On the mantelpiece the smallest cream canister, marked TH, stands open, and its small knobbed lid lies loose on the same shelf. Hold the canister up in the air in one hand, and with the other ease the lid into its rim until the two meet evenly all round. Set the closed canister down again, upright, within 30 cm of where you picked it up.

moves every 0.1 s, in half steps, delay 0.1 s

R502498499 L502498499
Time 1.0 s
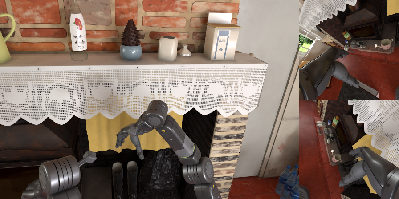C526 R487641435500600500419500559096t515488623i521606624m504606625r487607622l472604602e553655425 L436641369500600500581500441096t515512623i521394624m504394625r487393622l472396602e477655315

R504494499 L504494499
R507484498e503488497 L507484498e502488501
R509470497e507474496 L507470496e504476499
R510458495501500502500e509460492 L510456495501500502500e505462497
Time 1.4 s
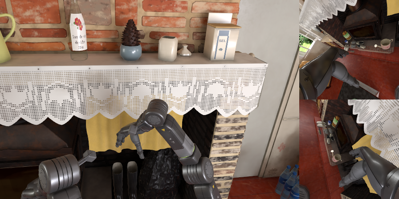C526 R487640435500600500419500559096t515488623i521606624m504606625r487607622l472604602e553654424 L436640369500600500581500441096t515512623i521394624m504394625r487393622l472396602e478655316

R507450496e502456480 L507450496e512456508
R502444499e489452459 L504442499e524450524
R500440500e484450447 L502440501e530446534
R500448500e489452459 L501446502e522450523
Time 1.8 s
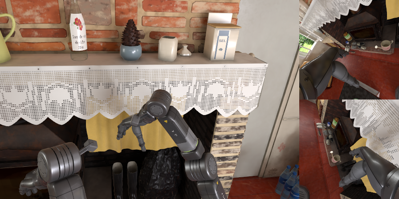C526 R488629434499600500419499559096t515488623i521606624m504606625r487607622l472604602e554645420 L437629368499600501581501441096t515512623i521394624m504394625r487393622l472396602e481646317

R502452501e494454471 L502452501e515452513
R502454501e491456468 L500454500e515454513
R502452501e488456461 L502452501e521454521
R500450500e492456469 L502450501e520452518
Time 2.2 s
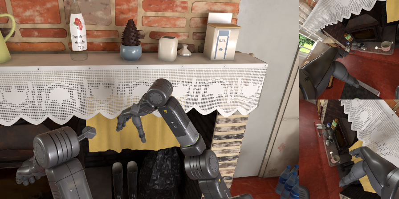C526 R488620434499600500419499559096t515488623i521606624m504606625r487607622l472604602e552636412 L437620368500600501581501441096t515512623i521394624m504394625r487393622l472396602e485637321

R502450501e499454483 L502450501e512452508
R501450502e502452492 L501452502e506452500
R499448502e505452497 L499448502e505452497
R498448501e505452497 L499450502e503452497
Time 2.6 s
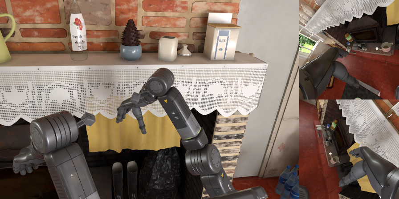C526 R488611434499600501419499559096t515488623i521606624m504606625r487607622l472604602e551627408 L437611368499600501581501441096t515512623i521394624m504394625r487393622l472396602e488627323

R499448502e504452499 L499448502e503452497
R502448501e505452497 L499448502e502452499
R507442498e506450495 L499448502e502454501
R507440496e507448496 L499450502499500498500e500454500
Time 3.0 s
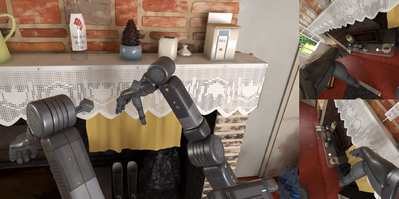C526 R488601434498600501419498559096t515488623i521606624m504606625r487607622l472604602e552617407 L436601369499600501581502441096t515512623i521394624m504394625r487393622l472396602e489617323

R508440494e507448496 L501450502e500454500
R506446495e504450499 L502452501e500454500
R504456499501500498500e511452520 L502458501e491456489
R502470501e510466522 L502470499e491470489
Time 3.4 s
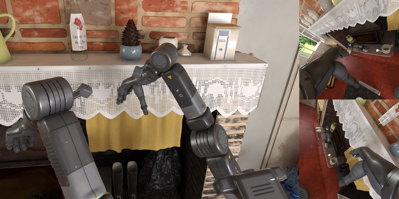C526 R489591433498600501419498559096t515488623i521606624m504606625r487607622l472604602e553607407 L436592369500600501581501441096t515512623i521394624m504394625r487393622l472396602e489608323

R504486501500500500500
hold
hold
hold
